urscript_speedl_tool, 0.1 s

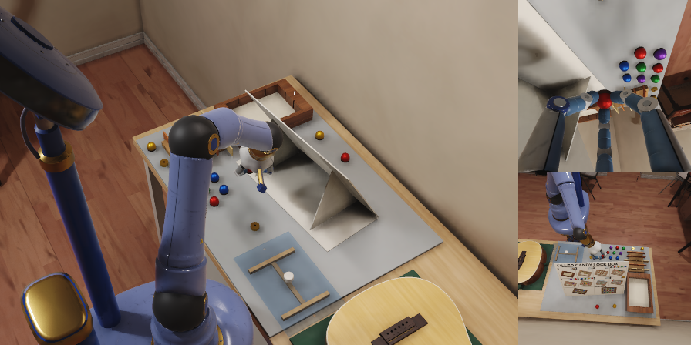R -26 1289 1212, -18 88 45, -91 -32 27, 20, tips 0 -18 146, 15 9 146, -16 8 146. Base. Camera 1441, 0 73 68, 100 0 0

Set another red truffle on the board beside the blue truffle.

speedl(in_tool([0.054, -0.013, 0.227, -0.05, 0.03, -0.11]), a=5)
rq_move(246)
set_thumb([0.000, 0.000, 0.000])
set_index([0.000, 0.000, 0.000])
set_middle([0.000, 0.000, 0.000])
set_base([0.000, 0.000, 0.00])
